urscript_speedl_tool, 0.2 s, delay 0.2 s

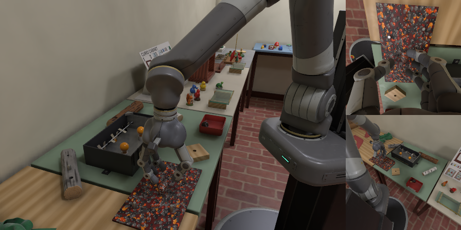R -14 448 572, 0 100 1, -94 -1 34, 44, tips 0 -35 176, 30 16 178, 0 32 178, -30 17 178. Base. Camera 528, 1 43 90, 100 -2 0

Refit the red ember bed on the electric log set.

speedl(in_tool([0.000, -0.001, 0.037, 0.00, 0.00, 0.00]), a=5)
rq_move(180)
set_thumb([0.000, -0.006, 0.000])
set_index([0.000, 0.088, -0.002])
set_middle([0.000, 0.010, 0.000])
set_ring([0.000, 0.088, 0.001])
set_base([0.000, 0.000, 0.00])
